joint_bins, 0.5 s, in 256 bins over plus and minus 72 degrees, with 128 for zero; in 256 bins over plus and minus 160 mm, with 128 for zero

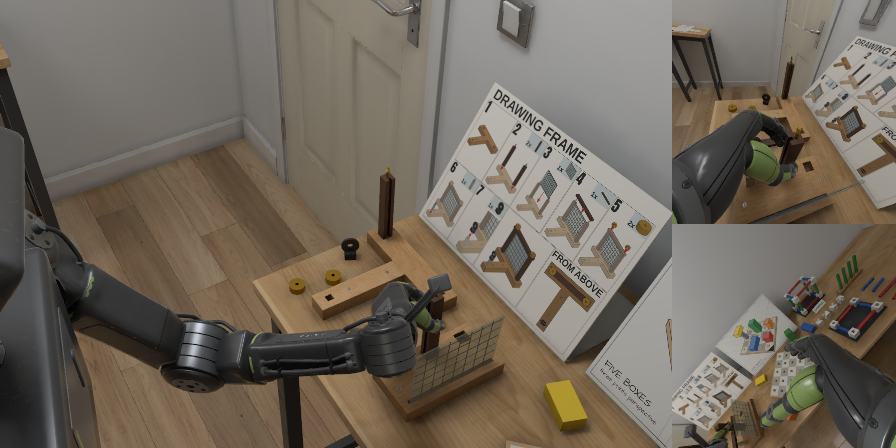R joints 9 72 9 131 -114 56 -68, 470 -268 349, 46 81 -37, 78 -57 -27, 96, tips 15 -12 123, 21 106 124, 4 106 125, -13 107 122, -28 104 102. L joints 35 -2 -31 84 -41 -105 130, 591 178 125, 69 13 -71, 19 -98 0, 32, tips 15 -24 125, 24 -70 125, 7 -71 125, -10 -40 66, -22 -39 60. Torso joints 443. Base. Camera 199 -535 1052, 24 70 -68, 94 -33 -1

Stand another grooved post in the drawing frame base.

128 128 128 128 128 128 128 255 128 128 128 128 128 128 128 128 128 128 128 128 128 128 128 128 128 128 126 128 129 129 8 128 122 128 128 134 128 128 134 128 128 128 128 128 128 128 128 128 128 128
